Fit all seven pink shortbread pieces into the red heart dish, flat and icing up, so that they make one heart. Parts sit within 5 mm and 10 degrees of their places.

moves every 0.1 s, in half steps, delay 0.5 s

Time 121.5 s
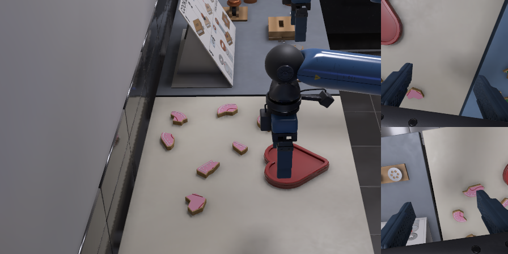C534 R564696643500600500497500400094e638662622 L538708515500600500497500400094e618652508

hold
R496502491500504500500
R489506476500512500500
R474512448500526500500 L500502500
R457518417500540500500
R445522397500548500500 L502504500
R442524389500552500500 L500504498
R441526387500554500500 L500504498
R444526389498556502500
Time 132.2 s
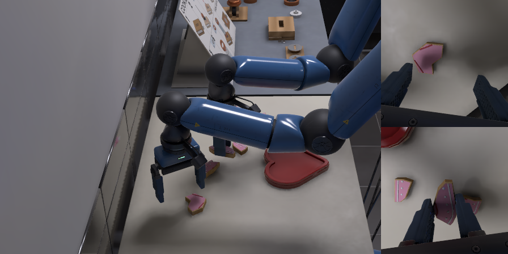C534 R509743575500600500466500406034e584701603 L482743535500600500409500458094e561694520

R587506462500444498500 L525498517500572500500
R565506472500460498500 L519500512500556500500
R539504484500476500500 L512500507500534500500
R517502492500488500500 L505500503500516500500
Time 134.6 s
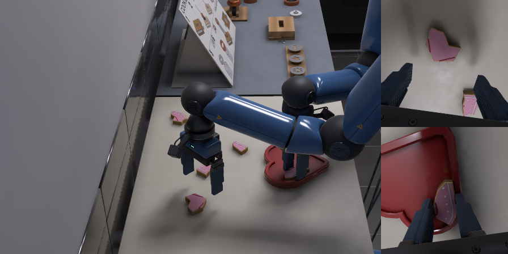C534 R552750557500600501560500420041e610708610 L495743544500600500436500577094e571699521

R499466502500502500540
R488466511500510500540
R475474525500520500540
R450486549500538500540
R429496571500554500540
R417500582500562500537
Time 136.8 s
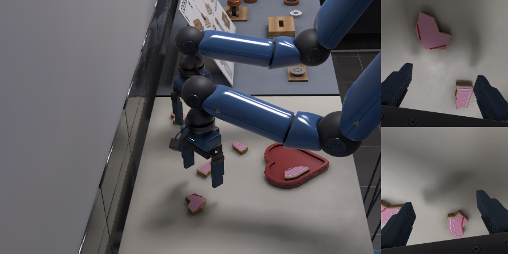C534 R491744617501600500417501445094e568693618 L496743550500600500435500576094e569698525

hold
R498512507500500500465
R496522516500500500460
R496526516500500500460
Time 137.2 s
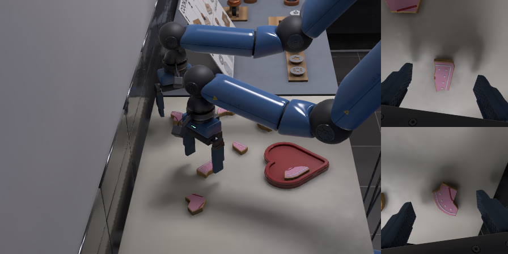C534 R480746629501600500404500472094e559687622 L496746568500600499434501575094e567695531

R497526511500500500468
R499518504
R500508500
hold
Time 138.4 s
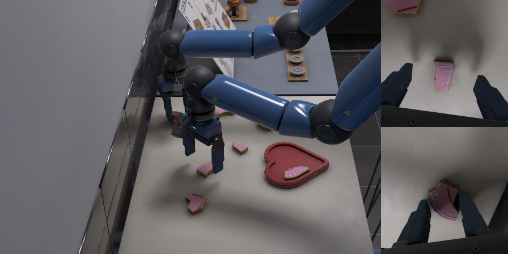C534 R479753631501600500404501472039e558685623 L496746567500600500434500575094e567695531

R500482500
R504464499
R515460492500498500500
R530464480500494500500 L502498500
R558474461500490500500
R583484445500484500500
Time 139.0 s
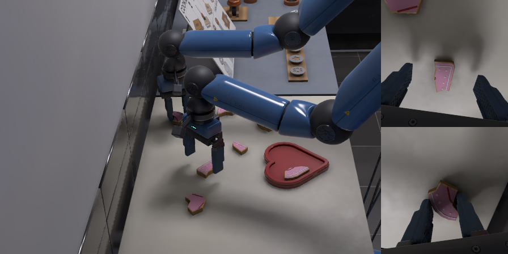C534 R479752631501600500404501472038e558685623 L496746567500600500434500575094e567695531

R598492437500482500500
R601498434500482500500
R601502434500480498500
R601502434500480498500
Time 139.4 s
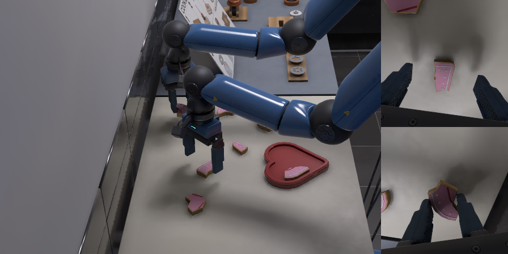C534 R484744628500600500405500469038e562689622 L496746567500600500434500575094e567695531

R601502434500482498500
R601502434500482498500
R601502432498480499500
R601504434498480499500
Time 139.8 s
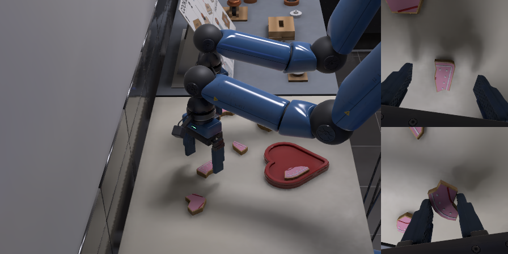C534 R505743614499600500410500456038e581700617 L496746567500600500434500575094e567695531

R600506436500482500500
R592508438500484500500
R567506455500486498500
R541504473500492498500
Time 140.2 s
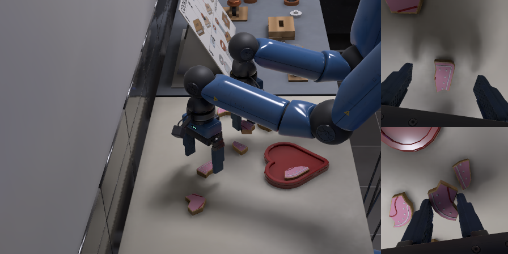C534 R527743600500600500417500444038e600706614 L496746567500600500434500575094e567695531

R517504486498496499500
R505502495
hold
hold
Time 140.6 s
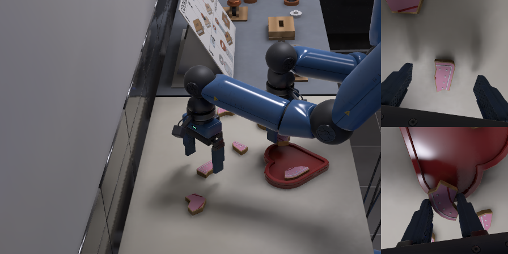C534 R546744588499600500425500434038e617708617 L496746567500600500434500575094e567695531

R500504498 L505510505500500500460
R500508498 L511522510500500500460
R502514500 L511528510500500500460
R502518500 L508526506
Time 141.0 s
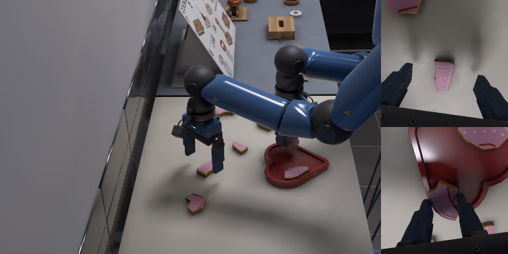C534 R551744584500600500427500431038e620708618 L496746567500600500434500575094e567695531

R500518500 L505518503
R500514500 L502510501500500500467
R500508500
R500504500
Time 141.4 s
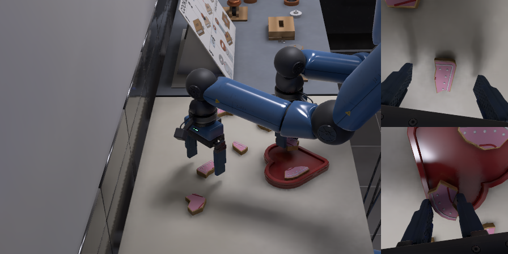C534 R551746584500600500427500431038e620708618 L498749568500600500434500575094e568696531

R500502500
hold
R500500500500502500507 L500500498500500500484
hold
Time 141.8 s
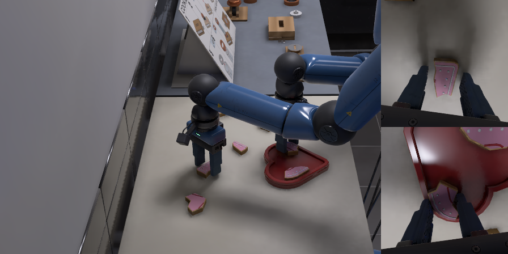C534 R551749584500600500427500431038e621708619 L499753569500600500434500575045e569696531

L500500500
hold
hold
hold
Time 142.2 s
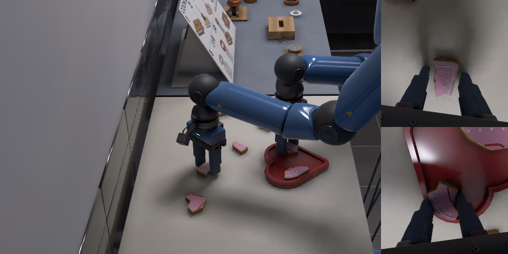C534 R551750584500600500427500431038e621708619 L499753569500600500434500575038e569696531

hold
hold
R500482500 L500482500
R499466502500502500540 L502466500500498500500
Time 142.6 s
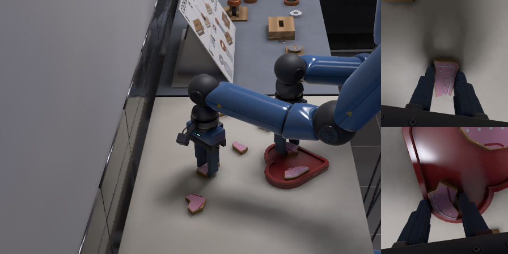C534 R551750584500600500427500432045e621708619 L499753569500600500434500575031e569696531

R491466513500510500540 L508460500500488500500
R479476530500526500540 L518464500500476500500
R459488561502550500540 L537474499500452500500
R441496587502572500540 L553484497500430500500
R432500599500584500500 L561492497500420500500
R429500606500588500500 L563498497500418498500
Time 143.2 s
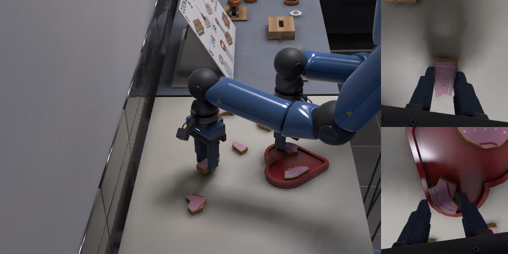C534 R551745584500600499426500433045e620708618 L499748569500600500433500574031e569696531

R429500606502588500500 L563500497500416498500
R427500606502588501500 L564500499500416500500
R429508604502586501500 L561500497500416500500
R435514596502582501500 L563500497500416500500
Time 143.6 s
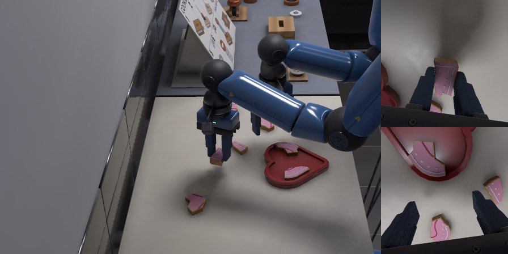C534 R542743597500600500407500463082e616708616 L506743569499600500412500547031e575699529

R454514571502560500500 L563500497500416500500
R470508544500536502500 L563500497501414498500
R486504520500518502500 L563500497501416498500
R497500503 L565500496500416500500
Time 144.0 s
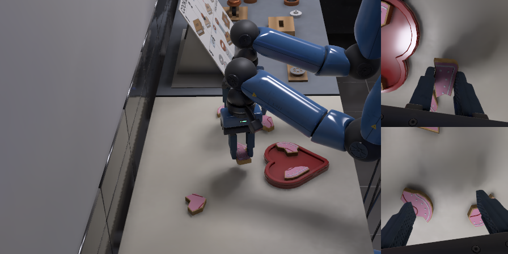C534 R525743623500600499407501537093e603707618 L522743568499600500403499478031e585704525

L565500496500414500500
L563502497500414500500
L562504499500416500500
L562504499501416498500
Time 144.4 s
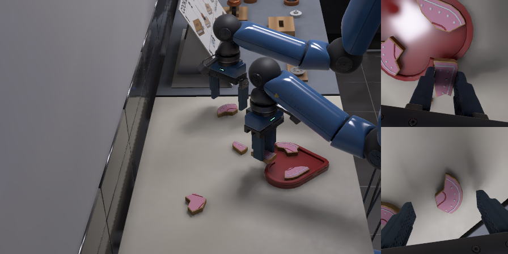C534 R515746637500600499428501570093e592705622 L536743567500600500436500423031e595707520

L561504497501418498500
R500500500 L557504496500424500500
L543504498500442500500
L526502498500464500500
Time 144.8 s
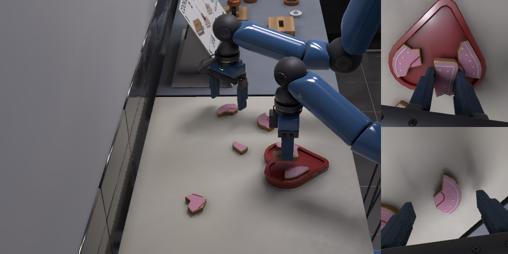C534 R515746636500600499429500571093e592704622 L550743567499600500496500400031e604708514

L510502500500484500500
hold
L500500500500500498500
hold
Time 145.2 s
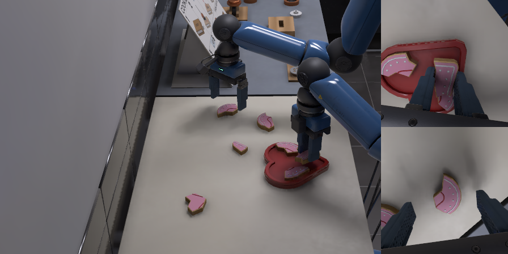C534 R515746636500600499429500570093e592704622 L563744566500600500552500415031e611708507

hold
R504510507500498500475 L500504502
R505522513500498500468 L500508502
R505528513 L500514502
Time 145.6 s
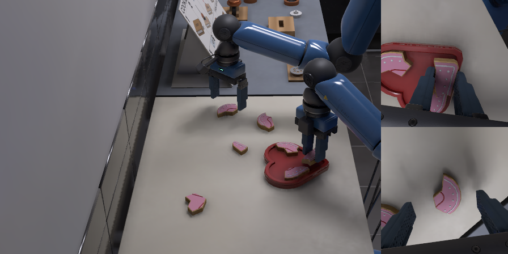C534 R515746636500600499429500570093e592704622 L565744566500600500561500421031e612708505

R504526509 L500518500
R503518505 L500518500
R500508502 L500514500
L500508500
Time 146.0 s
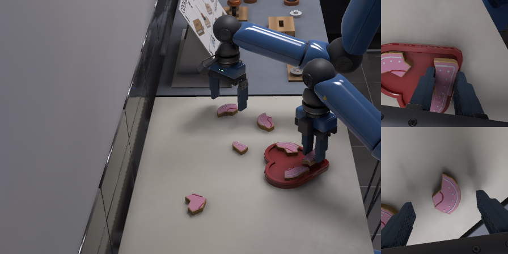C534 R516747637500600499429500570093e592705622 L565745566500600500561500421031e612708506

L500504500
R500500500
hold
R500500500500498500484 L500500500500500500506
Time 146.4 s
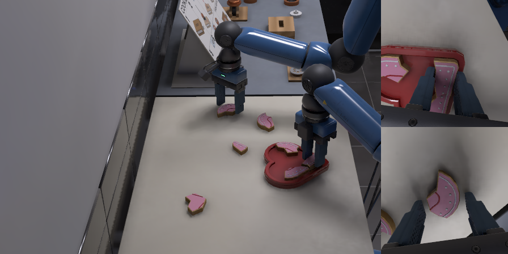C534 R517752639500600499428501570061e594705622 L565749566500600500561499421031e613708505

hold
hold
hold
hold
hold
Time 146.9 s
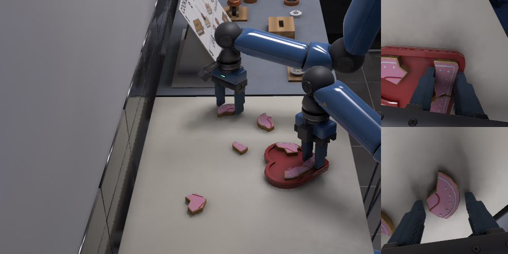C534 R516753639500600499428500570061e594705622 L565750566500600500561500421031e613708505

hold
R502500500500500500497
hold
hold
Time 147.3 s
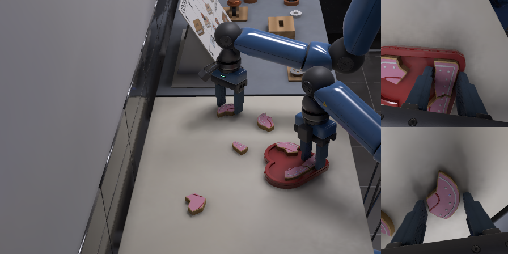C534 R516753639500600499428500569056e594705622 L565750566500600500561500421037e613708505

hold
R500482500 L500484500
R500464498 L500466498500500500540
R504460484500496500500 L489466490500510500540
R511464469500488500500 L475476475500524500540
R520474439500478500500 L453486450500546500540
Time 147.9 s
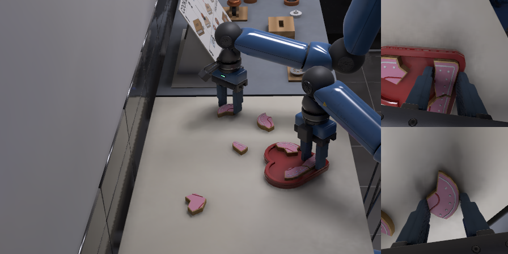C534 R517753639500600499428500569047e594705622 L565750566500600500561500421037e613708505

R530484412500470500500 L433496430500566500540
R534492403502466500500 L427500421500574500535
R534498405500464500500 L425500420500574500500
R534500405498464499500 L423500420499574502500
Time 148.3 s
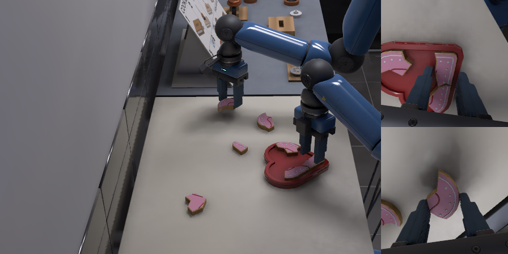C534 R517746637500600499426500567047e594705622 L563744565500600500556500417038e612708506

R534500403500464498500 L423500420499576502500
R535500399500464500500 L423500420498578500500
R534500397498464500500 L421500421498576500500
R534502395498462499500 L437500435498560500500
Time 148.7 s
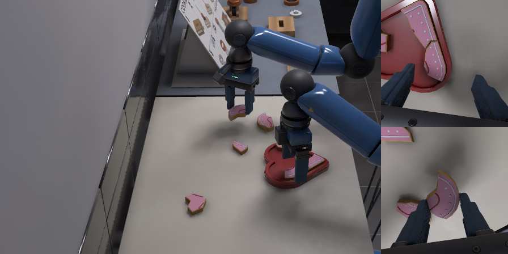C534 R524743618499600501412499548047e600706618 L549743550501600501511501401093e613708507

R536504394498462499500 L461500458499540502500
R536504396498462500500 L481500480499520502500
R535506401498464500500 L492498494498506500500
R528506421500472500500
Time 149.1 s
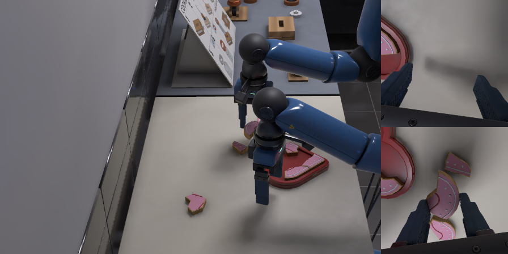C534 R531743596500600501403500522047e605707614 L532743532501600501454501411094e606708510

R516504449500482498500 L500500500500500500500
R506502474498490499500
hold
hold
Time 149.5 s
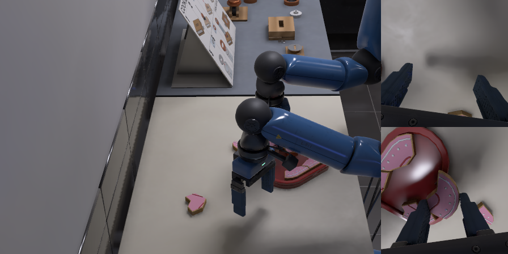C534 R539744573500600500400500493047e607707611 L524743524500600500433500426094e600708511

hold
hold
R502504500
R500508500
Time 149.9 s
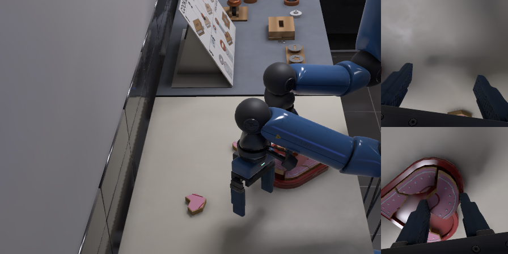C534 R543744564500600500402500481047e605707608 L524743524500600500432500426094e599708511

R500514500
R500518500
R502518500
R500514500
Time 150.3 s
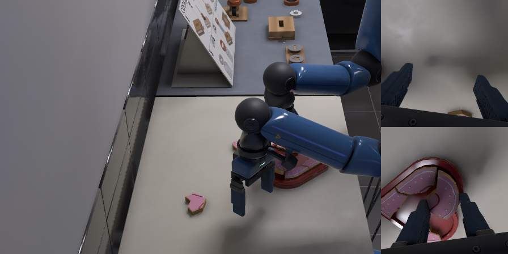C534 R542744564500600500402500481047e605707608 L524743524500600500433500426094e599708511

R500508500
R500504500500500500507
R500502500
hold
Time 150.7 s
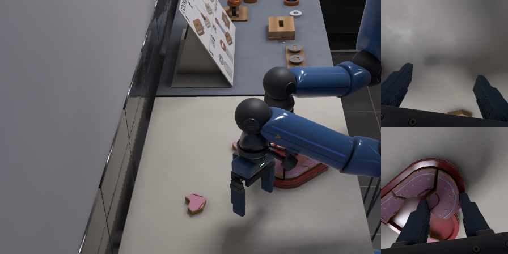C534 R543748564500600500402500481047e606707609 L524743524500600500433500426094e599708511

hold
hold
hold
R500482500
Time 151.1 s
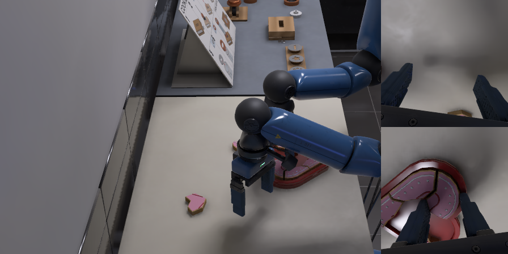C534 R543750564500600500402500481047e606707609 L524743524500600500433500426094e599708511

R500466502500500500540
R498466517500508500500
R493476537500520500500 L501500504
R485488572500536500500 L500500518
R478496604500550500500 L499500539
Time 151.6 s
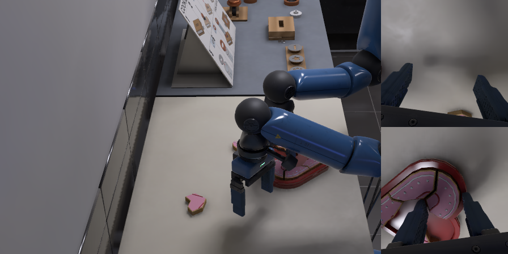C534 R543749564500600500402500481054e606707609 L524743524500600500433500426094e599708511

R476500621500558500500 L498498575
R475500626502562500500 L498498608
R475500626502564500500 L496500625
R475500626502562500500 L497500629
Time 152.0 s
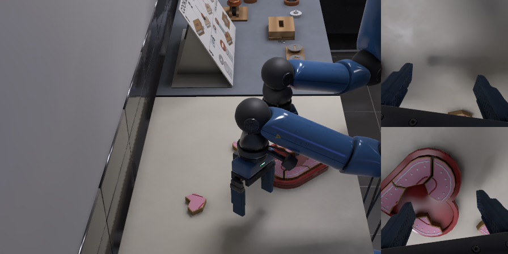C534 R541743570500600499400500492094e606707610 L524743525500600500433500426094e599708511

R475500624502560501500 L497498629
R476500613502556501500 L497500629
R482500585502542500500 L496508627
R488500552502526500500 L496514618
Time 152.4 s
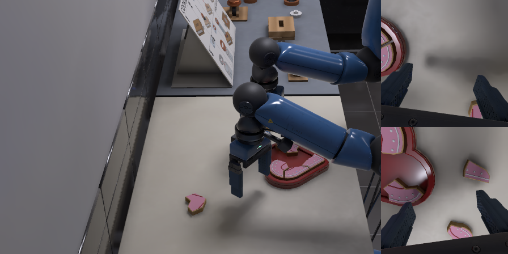C534 R537743593500600499405501530094e610708615 L524743540500600500432500426094e596707514

R494500524502512500500 L499512587
L498508552
L499504521
R501498498500500502500
